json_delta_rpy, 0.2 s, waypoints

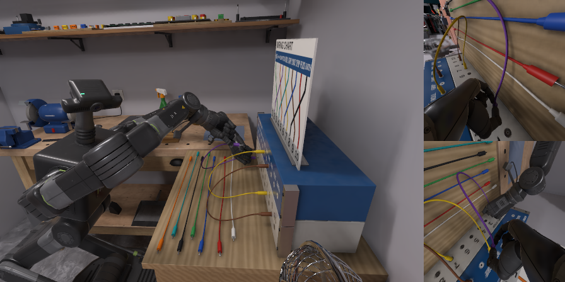R 621 26 175, 76 -32 -56, 16 94 -31, 1, tips 18 34 107, 20 56 109, 7 45 63, -11 43 55, -22 42 51. L 696 180 36, 81 17 -56, 1 95 30, 1, tips 18 -35 106, 19 -57 108, 7 -46 63, -10 -43 55, -22 -42 50. Base. Camera 612 -694 513, -9 91 -41, 100 8 -4

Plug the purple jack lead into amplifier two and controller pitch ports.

{"right": {"position": {"x": -0.2, "y": 0.1, "z": 0.1}, "grip": 0.00, "thumb": {"thumb_x": 1.0, "thumb_y": 9.0, "thumb_z": -4.8}, "index": {"index_x": 0.9, "index_y": -8.1, "index_z": -5.0}, "middle": {"middle_x": 0.0, "middle_y": 0.0, "middle_z": 0.1}, "ring": {"ring_x": -0.2, "ring_y": 0.1, "ring_z": -0.6}, "little": {"little_x": 0.5, "little_y": 0.0, "little_z": 0.2}}, "left": {"position": {"x": 1.8, "y": 0.0, "z": -0.1}, "grip": 0.00, "thumb": {"thumb_x": 0.4, "thumb_y": -6.0, "thumb_z": -3.0}, "index": {"index_x": 0.8, "index_y": 7.0, "index_z": -4.0}, "middle": {"middle_x": 0.0, "middle_y": 0.0, "middle_z": 0.1}, "ring": {"ring_x": -0.1, "ring_y": -0.1, "ring_z": -0.2}, "little": {"little_x": -0.3, "little_y": -0.2, "little_z": -0.2}}, "base": {"forward": -0.1, "left": 0.0, "turn_left": 0.0}}
